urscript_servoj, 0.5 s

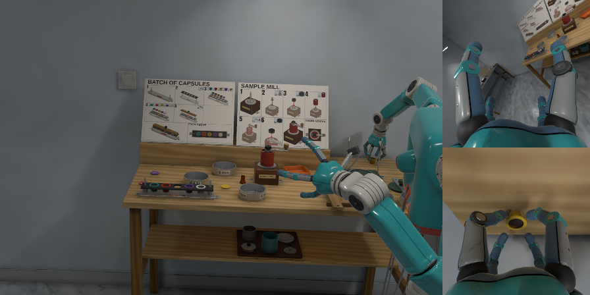R joints 29 101 -90 62 134 -34 -18, 205 -838 37, 8 -24 -97, 87 -46 19, 48, tips 0 -30 123, 30 0 123, 0 31 123, -31 0 123. L joints 1 54 35 123 -72 56 -115, 415 376 385, 72 -69 -7, -69 -72 2, 126, tips 0 73 123, 73 0 123, 0 -73 123, -73 0 123. Torso joints 460. Base. Camera 304 1602 844, 25 -91 -32, -96 -27 4
servoj([0.5131, 1.7693, -1.5660, 1.0858, 2.3348, -0.5983, -0.3133]) # right
rq_move(159) # right
set_thumb([0.000, -0.030, 0.123]) # right
set_index([0.030, 0.000, 0.123]) # right
set_middle([0.000, 0.031, 0.123]) # right
set_ring([-0.031, 0.000, 0.123]) # right
servoj([0.0151, 0.9387, 0.6059, 2.1416, -1.2587, 0.9822, -2.0085]) # left
rq_move(0) # left
set_thumb([0.000, 0.073, 0.123]) # left
set_index([0.073, 0.000, 0.123]) # left
set_middle([0.000, -0.073, 0.123]) # left
set_ring([-0.073, 0.000, 0.123]) # left
set_torso([0.460])
set_base([0.000, 0.000, 0.0000])

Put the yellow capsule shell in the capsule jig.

servoj([0.4855, 1.7313, -1.5633, 1.0548, 2.3595, -0.5749, -0.3329]) # right
rq_move(195) # right
set_thumb([0.000, -0.022, 0.123]) # right
set_index([0.022, 0.000, 0.123]) # right
set_middle([0.000, 0.022, 0.123]) # right
set_ring([-0.021, 0.000, 0.123]) # right
